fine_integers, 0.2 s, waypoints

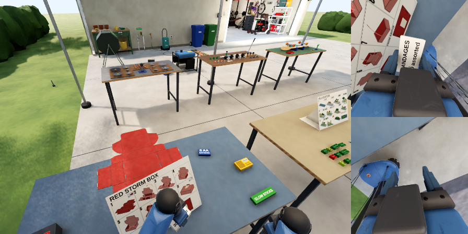R 299 -432 928, 11 -10 -99, -1 -99 10, 68. L 405 -64 968, 16 -18 -97, -78 -62 -1, 57. Base. Head -8 36. Camera 119 -17 1697, 80 -10 -59, -13 -99 0
29890,-43215,92821,30327,-35,1661,6800,40498,-6404,96799,27270,-13167,3394,5650,0,0,0,-1314,6281

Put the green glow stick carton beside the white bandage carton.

29795,-42934,92997,30281,-33,1678,6800,40395,-6110,96881,27234,-13147,3444,5182,538,-1875,-191,-1315,6279
